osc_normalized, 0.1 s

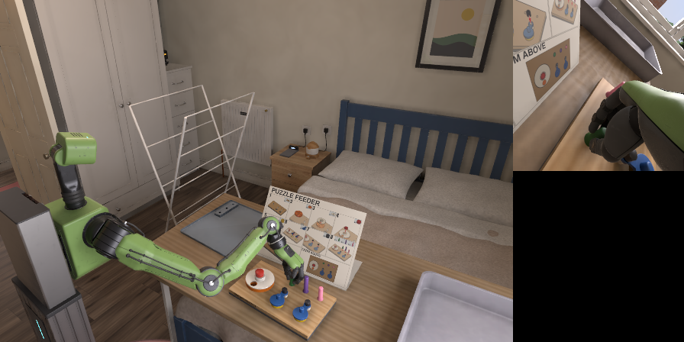R 498 -580 53, -9 -1 -100, 7 -100 0, 8, tips 13 35 123, 24 55 123, 6 62 125, -10 43 56. Base. Camera -374 -1116 995, 70 56 -44, 62 -79 -2

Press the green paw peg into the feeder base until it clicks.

[0.000, 0.000, 0.000, 0.000, 0.000, 0.000, 0.68, -0.001, -0.013, 0.001, 0.001, 0.010, 0.004, 0.000, 0.013, 0.001, 0.000, 0.000, 0.000, 0.000, 0.000, 0.000]
